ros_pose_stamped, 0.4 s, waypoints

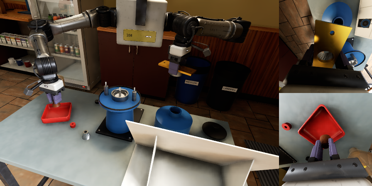R 539 -375 83, 0 0 -100, -28 -96 0, 21. L 510 179 275, 0 0 -100, 82 -58 0, 58. Camera 1156 25 552, -84 0 -54, -4 100 6
right_pose: {position: {x: 0.5391, y: -0.3749, z: 0.0832}, orientation: {x: 0.990, y: -0.143, z: 0.001, w: 0.000}}
right_gripper: {position: 0.0210}
left_pose: {position: {x: 0.5102, y: 0.1787, z: 0.2750}, orientation: {x: -0.888, y: -0.460, z: -0.001, w: 0.000}}
left_gripper: {position: 0.0577}

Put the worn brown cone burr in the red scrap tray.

right_pose: {position: {x: 0.5418, y: -0.3740, z: 0.0559}, orientation: {x: 0.990, y: -0.143, z: 0.001, w: 0.000}}
right_gripper: {position: 0.0127}
left_pose: {position: {x: 0.5108, y: 0.1787, z: 0.2767}, orientation: {x: -0.888, y: -0.460, z: -0.002, w: 0.000}}
left_gripper: {position: 0.0469}
